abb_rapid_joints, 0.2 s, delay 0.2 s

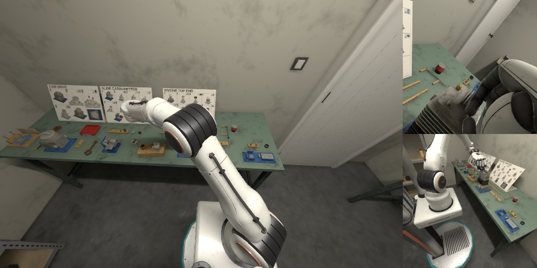R joints -50 40 78 -83 119 92, 552 304 1036, 9 -27 -96, 28 -92 29, 0, tips 23 53 155, 27 77 157, 9 62 93, -14 58 83, -30 57 75. Torso joints 571. Base. Head 3 49. Camera 18 163 1634, 65 3 -76, 5 -100 0
MoveAbsJ [-49.8,40.2,77.7,-82.9,118.6,91.9], vmax, fine, tool0;
g_MoveTo 0.0;
Set_thumb [23.4,52.5,155.3];
Set_index [26.5,77.3,157.1];
Set_middle [8.9,62.0,92.6];
Set_ring [-14.1,57.6,82.7];
Set_little [-30.2,57.4,74.6];
Set_torso [571.0];
Set_base [0.0,0.0,0.0];
Set_head [3.0,49.4];

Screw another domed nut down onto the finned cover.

MoveAbsJ [-39.9,49.0,57.2,-71.9,142.5,100.1], vmax, fine, tool0;
Set_thumb [25.6,63.5,150.3];
Set_index [28.0,68.1,151.8];
Set_middle [8.9,62.5,89.7];
Set_ring [-14.1,59.7,80.1];
Set_little [-30.1,58.2,72.6];
Set_base [-0.1,-0.1,0.0];
